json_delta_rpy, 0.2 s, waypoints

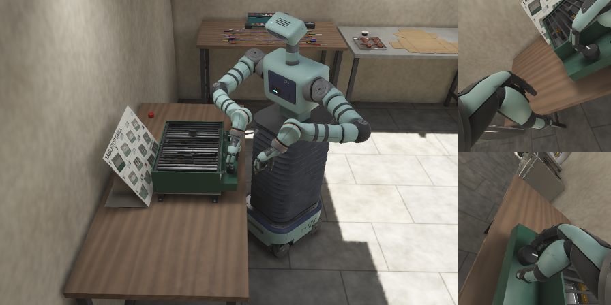R 547 151 140, 0 0 -100, 91 41 0, 48, tips 13 8 105, 18 69 105, 4 70 105. L 548 332 211, 0 0 -100, -94 34 0, 31, tips 13 -9 105, 12 -69 106, 5 -36 62. Base. Camera 1423 1152 1176, -52 -61 -59, -77 64 1

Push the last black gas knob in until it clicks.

{"right": {"position": {"x": -11.5, "y": -1.4, "z": -3.7}, "rotation": {"roll": 0.2, "pitch": 0.0, "yaw": -11.8}, "grip": 0.61, "thumb": {"thumb_x": 0.1, "thumb_y": -0.1, "thumb_z": 0.0}, "index": {"index_x": 0.0, "index_y": 0.3, "index_z": 0.0}, "middle": {"middle_x": 0.0, "middle_y": -0.2, "middle_z": 0.0}}, "left": {"position": {"x": 0.1, "y": -0.2, "z": 0.1}, "rotation": {"roll": -0.1, "pitch": -0.1, "yaw": 0.0}, "grip": 0.39, "thumb": {"thumb_x": -0.2, "thumb_y": -0.1, "thumb_z": 0.0}, "index": {"index_x": 0.0, "index_y": 0.1, "index_z": 0.0}, "middle": {"middle_x": 0.0, "middle_y": 0.0, "middle_z": 0.1}}, "base": {"forward": 0.0, "left": -0.5, "turn_left": 0.1}}
